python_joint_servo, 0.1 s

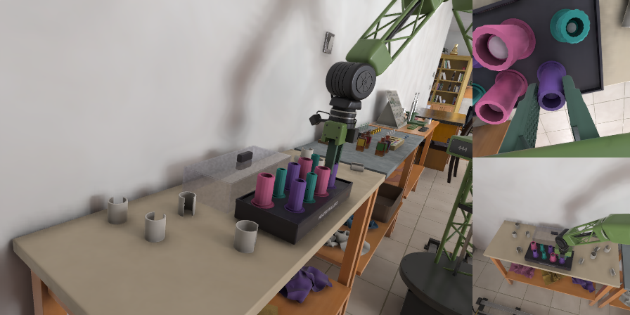R joints -7 51 89 0 39 63, 950 101 82, 0 0 -100, -84 -55 0, 30. Torso joints 654. Base. Camera 1486 743 332, -36 -89 -29, -93 34 11
arm.servo_j([-0.114, 0.895, 1.561, 0.000, 0.682, 1.102])
arm.gripper.move(0.030)
torso.move(0.654)
base.move(0.000, 0.000, 0.000)

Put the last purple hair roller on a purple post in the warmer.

arm.servo_j([-0.114, 0.895, 1.561, 0.000, 0.681, 1.102])
arm.gripper.move(0.059)
